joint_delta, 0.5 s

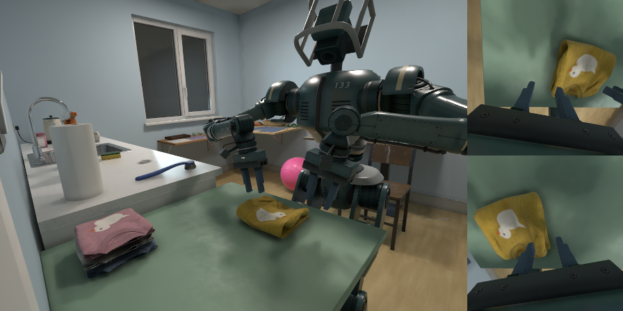R joints 63 40 -71 118 76 -88 -108, 383 -92 909, 0 21 -98, 2 -98 -21, 42. L joints 67 47 -72 122 -99 85 72, 376 119 930, 1 -24 -97, 1 -97 24, 42. Torso joints 397. Base. Camera 897 369 1182, -66 -71 -23, -72 69 -5

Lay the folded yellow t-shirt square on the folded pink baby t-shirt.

R504468483482482487515500 B500500500
